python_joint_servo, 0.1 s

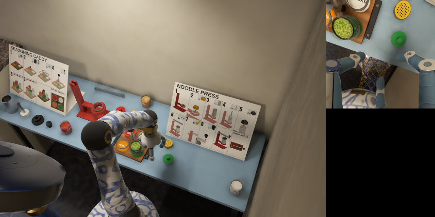R joints -39 22 -51 124 25 44 85, 423 -35 902, 1 0 -100, -40 -92 -1, 67, tips 0 -42 146, 36 21 146, -36 20 146. Torso joints 496. Base. Camera -314 -253 2195, 60 13 -79, 14 -99 -5
arm.servo_j([-0.679, 0.381, -0.897, 2.167, 0.441, 0.766, 1.476])
arm.gripper.move(0.067)
arm.move_thumb(0.000, -0.042, 0.146)
arm.move_index(0.036, 0.021, 0.146)
arm.move_middle(-0.036, 0.020, 0.146)
torso.move(0.496)
base.move(0.000, 0.000, 0.000)

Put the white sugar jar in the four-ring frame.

arm.servo_j([-0.560, 0.368, -0.911, 2.201, 0.426, 0.743, 1.345])
